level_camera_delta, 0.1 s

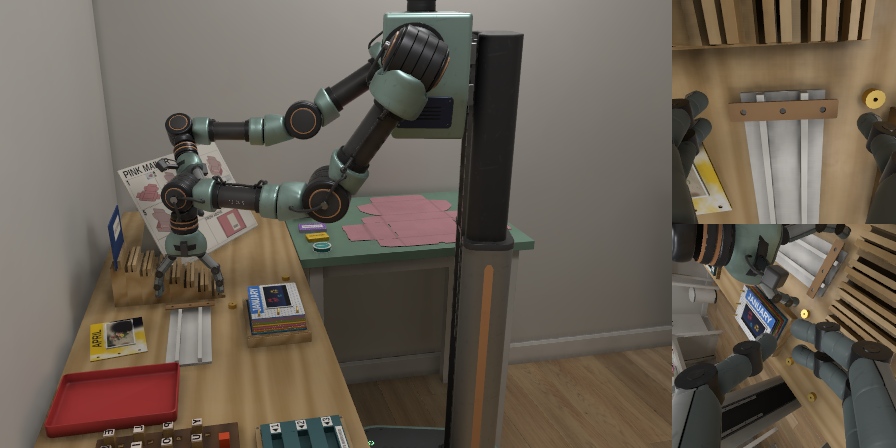R -334 457 1438, 29 65 -70, -55 71 44, 11, tips 0 -14 146, 12 13 147, -12 14 147. L -338 609 1302, -3 100 9, 99 2 10, 118, tips 0 68 145, 12 -66 147, -12 -67 147. Base. Camera 668, 0 33 94, 100 1 0

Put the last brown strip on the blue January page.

R500500500500500500499t500501500i500500500m500500500 L499505500500500500499t500501500i500500500m500501500 B500500500
